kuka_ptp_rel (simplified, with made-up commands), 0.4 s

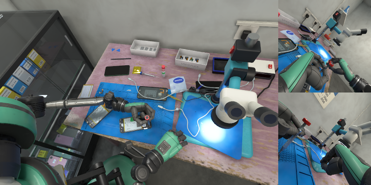R joints 24 21 -62 106 -42 -53 67, 494 46 50, 61 10 -79, 76 24 61, 0, tips 13 40 123, 21 48 125, 4 50 125, -12 51 122, -28 53 109. L joints -11 45 -12 106 138 -31 -20, 420 141 81, 4 -99 -13, -100 -4 1, 0, tips 19 -38 105, 19 -54 107, 7 -45 63, -10 -43 56, -22 -41 51. Torso joints 246. Camera 362 -77 694, 13 52 -84, 88 -45 -15

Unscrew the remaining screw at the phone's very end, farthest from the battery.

R: GRIP(0.2)
L: PTP_REL {A1 -7.70, A2 -6.01, A3 3.49, A4 6.72, A5 -2.19, A6 12.70, A7 -2.73}
